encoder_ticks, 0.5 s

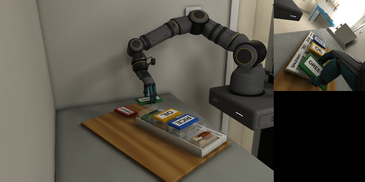R joints 62 59 65 86 -16 71 -96, 478 -53 106, 0 0 -100, -6 100 0, 51, tips 12 8 105, 17 71 105, 3 71 105. Torso joints 530. Base. Camera 781 806 467, -27 -90 -34, -95 30 -5
2750,2716,2790,3024,1866,2852,959,51,12,8,105,17,71,105,3,71,105,530,0,0,2048

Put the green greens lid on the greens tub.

2643,2764,2787,2958,1819,2954,854,36,13,24,103,18,60,104,3,65,104,530,0,0,2048
